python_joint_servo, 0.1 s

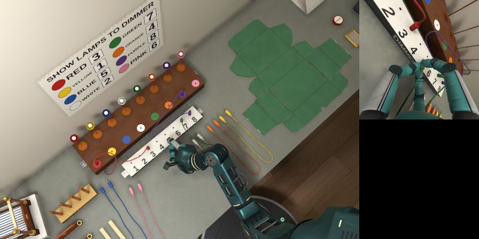R joints 35 6 103 38 -89 41, 516 -197 824, 70 -32 -64, -7 -92 38, 4, tips 0 -5 151, 16 9 152, -6 3 151. Torso joints 647. Base. Camera 352 89 2211, 13 -27 -96, -91 -41 0
arm.servo_j([0.607, 0.104, 1.805, 0.662, -1.554, 0.714])
arm.gripper.move(0.004)
arm.move_thumb(0.000, -0.005, 0.151)
arm.move_index(0.016, 0.009, 0.152)
arm.move_middle(-0.006, 0.003, 0.151)
torso.move(0.647)
base.move(0.000, 0.000, 0.000)

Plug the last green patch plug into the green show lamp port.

arm.servo_j([0.607, 0.116, 1.854, 0.662, -1.602, 0.752])
arm.gripper.move(0.022)
arm.move_thumb(0.000, 0.016, 0.137)
arm.move_index(-0.013, -0.008, 0.131)
arm.move_middle(0.021, -0.012, 0.129)
